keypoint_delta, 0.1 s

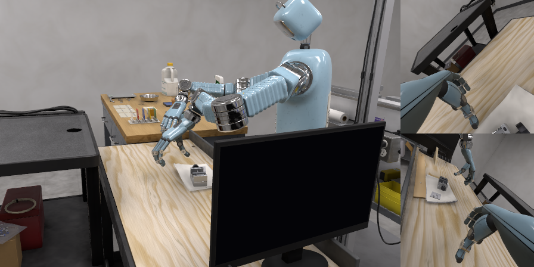R -97 466 1611, 12 99 10, -40 14 -90, 81, tips 16 40 127, 25 137 127, 6 138 127, -11 139 122, -28 141 106. L -85 456 1264, 29 96 6, 94 -30 18, 81, tips 16 -40 127, 25 -138 127, 6 -138 127, -11 -139 123, -28 -141 106. Camera 562, 1 27 96, 100 -3 0

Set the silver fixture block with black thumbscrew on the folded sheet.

R500500500t500500500i500500500m500500500r500500500l500501500 L476491467490504498497497500t500501500i500500500m500500500r500499499l500500500
